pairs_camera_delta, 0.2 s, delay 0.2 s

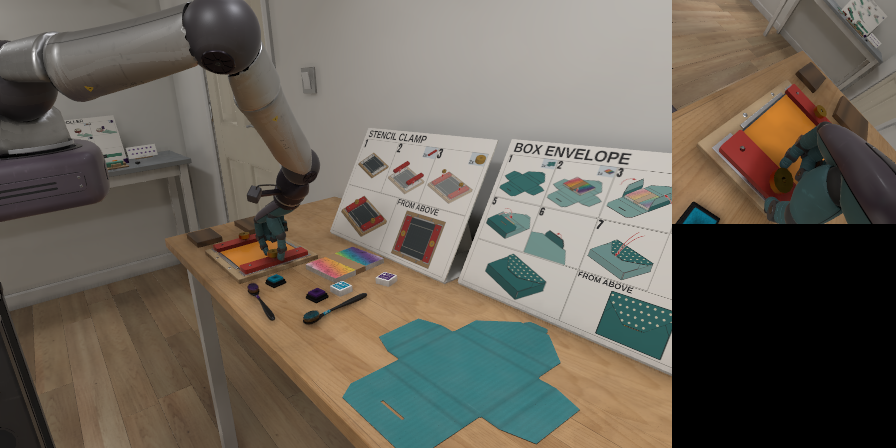R -142 64 1039, 9 94 32, -71 -16 68, 21, tips 15 21 124, 15 72 126, 7 43 74, -10 40 66, -22 39 60. Base. Camera 419, -8 -94 -32

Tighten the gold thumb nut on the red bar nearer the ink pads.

position x=+2 y=-2 z=+2 rotation rx=-2.9 ry=-32.8 rz=-10.2 grip=-9 thumb thumb_x=+0 thumb_y=+7 thumb_z=+0 index index_x=+0 index_y=-4 index_z=+0 middle middle_x=+0 middle_y=+0 middle_z=+0 ring ring_x=+0 ring_y=+0 ring_z=+0 little little_x=+0 little_y=+0 little_z=+0 | base forward=+0 left=+0 turn_left=+0.0
